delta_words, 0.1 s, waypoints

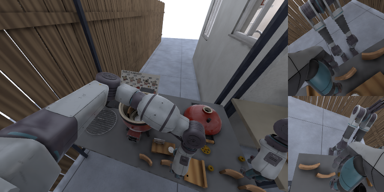R 504 553 123, 19 96 19, -69 27 -67, 32, tips 21 32 153, 34 84 155, 9 84 154. L 171 622 163, 9 95 31, 27 -32 91, 31, tips 21 -32 153, 34 -84 154, 9 -84 154. Base. Head 16 41. Camera 735, 0 66 75, 100 0 0

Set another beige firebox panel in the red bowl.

R left 6 down 23 away 3 tipaway 1 ccw 9 tipright 1 close 1t501500500i500500500m500500500 L right 0 tipaway 0 open 1t500501500i500501500m501501500 B499500500 E496499
